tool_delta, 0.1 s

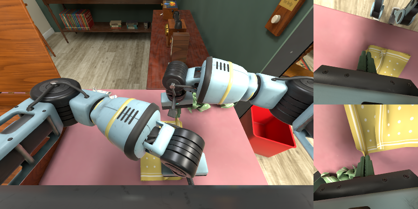R 87 459 305, 15 99 0, -99 15 0, 2. L 87 458 81, 18 98 0, -98 18 0, 2. Base. Head 0 52. Camera 536, 0 79 62, 100 0 0

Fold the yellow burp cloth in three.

R500535486511500500499 L500534485511500500498 B500500500
